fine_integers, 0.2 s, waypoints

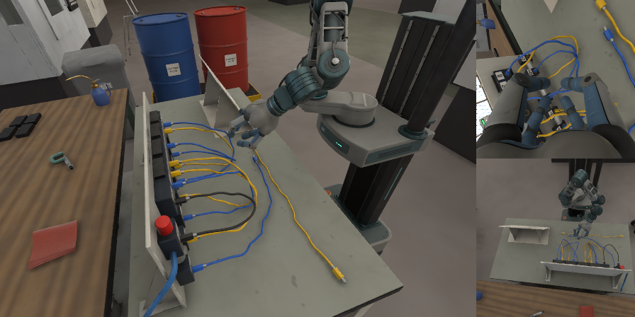R 536 42 198, 55 -44 -71, 6 87 -49, 35, tips 0 -27 158, 26 0 157, 0 27 157, -26 0 158. Base. Camera 693 653 632, -18 -74 -65, -96 28 -6
53620,4170,19772,-1247,24762,-6713,3462,0,-2662,15769,2629,0,15730,0,2700,15698,-2646,0,15776,0,0,0

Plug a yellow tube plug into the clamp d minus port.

48375,498,16772,2843,25414,-7888,3525,0,-2687,15763,2617,0,15807,0,2692,15702,-2707,0,15751,-14,0,5
